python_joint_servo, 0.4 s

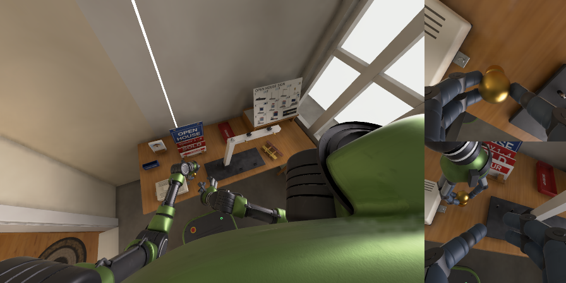R joints -54 -37 127 -6 -50 111, 318 -72 935, 73 -14 -67, 18 -90 39, 20, tips 0 -19 146, 12 17 147, -12 18 147. L joints -28 1 79 28 -48 134, 445 -15 779, 0 0 -100, 49 -87 0, 29, tips 0 24 145, 12 -23 146, -12 -21 146. Torso joints 732. Base. Camera 96 -24 1723, 50 -18 -85, -34 -94 0
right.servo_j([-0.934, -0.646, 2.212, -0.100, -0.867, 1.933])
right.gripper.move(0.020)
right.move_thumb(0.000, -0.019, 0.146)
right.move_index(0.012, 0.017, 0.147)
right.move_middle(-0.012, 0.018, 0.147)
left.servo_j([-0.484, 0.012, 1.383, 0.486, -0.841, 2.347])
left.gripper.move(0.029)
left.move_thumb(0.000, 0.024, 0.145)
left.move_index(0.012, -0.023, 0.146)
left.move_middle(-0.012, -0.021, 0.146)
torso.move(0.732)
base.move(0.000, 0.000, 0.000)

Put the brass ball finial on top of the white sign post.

right.move_index(0.012, 0.018, 0.147)
left.servo_j([-0.485, 0.006, 1.419, 0.472, -0.869, 2.368])
left.gripper.move(0.013)
left.move_thumb(0.000, 0.006, 0.139)
left.move_index(0.012, -0.007, 0.141)
left.move_middle(-0.012, -0.008, 0.142)
